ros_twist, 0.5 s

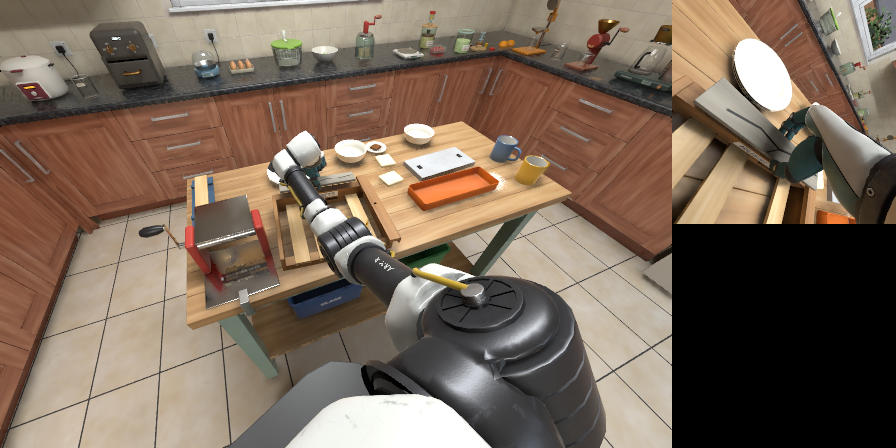R 626 -471 102, -13 -26 -96, 89 -46 0, 40, tips 15 19 124, 24 73 126, 6 74 125, -10 42 56, -22 42 51. Base. Head -41 48. Camera 52 -57 656, 51 -44 -74, -66 -75 0

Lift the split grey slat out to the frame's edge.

twist: {linear: {x: 0.001, y: 0.000, z: -0.056}, angular: {x: 0.02, y: -0.01, z: 0.00}}
gripper: {position: 0.025}
thumb: {thumb_x: 0.000, thumb_y: 0.000, thumb_z: 0.000}
index: {index_x: 0.000, index_y: 0.000, index_z: 0.000}
middle: {middle_x: 0.000, middle_y: 0.000, middle_z: 0.000}
ring: {ring_x: 0.000, ring_y: 0.000, ring_z: 0.000}
little: {little_x: 0.000, little_y: 0.000, little_z: 0.000}
cmd_vel: {linear: {x: 0.000, y: 0.000}, angular: {z: 0.000}}
head: {pan: 0.00, tilt: 0.00}
